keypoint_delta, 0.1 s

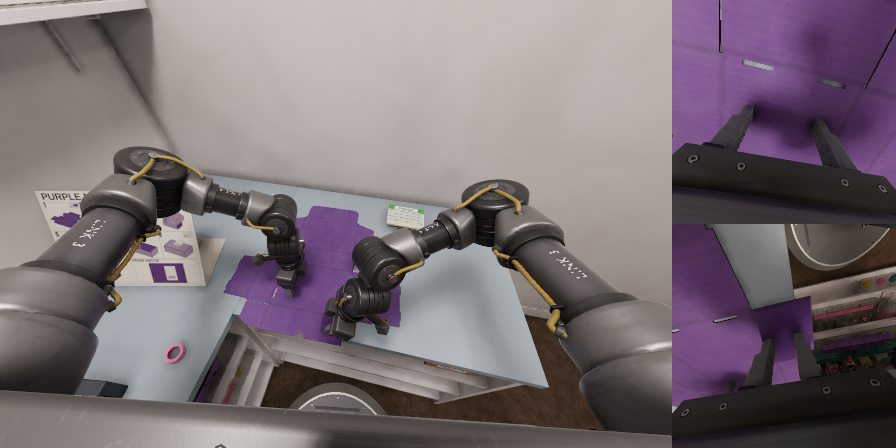R -13 620 207, -35 93 7, -19 0 -98, 26. L -128 648 338, -1 100 0, 19 0 98, 76. Base. Head 3 48. Camera 663, 0 74 67, 100 0 0

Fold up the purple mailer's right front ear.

R485517505509504498509504498 L500515499502500500502500500 B500500500
